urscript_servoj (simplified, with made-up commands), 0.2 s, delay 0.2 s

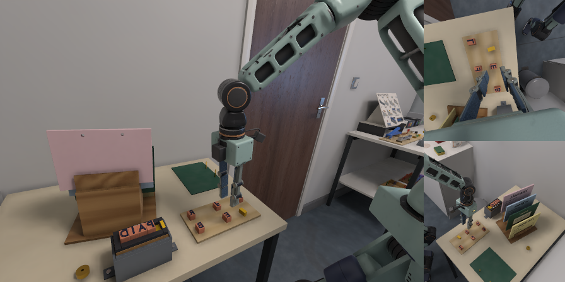R joints 33 35 33 108 -30 49 -28, 479 -76 104, -6 -7 -100, -70 71 0, 34. Torso joints 334. Base. Camera 480 392 433, 12 -93 -35, -99 -15 7
servoj([0.5728, 0.6028, 0.5722, 1.8857, -0.5168, 0.8612, -0.4917])
rq_move(192)
set_torso([0.334])
set_base([0.000, 0.000, 0.0000])

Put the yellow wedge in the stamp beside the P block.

servoj([0.6526, 0.5830, 0.5198, 2.0288, -0.5844, 0.7532, -0.5665])
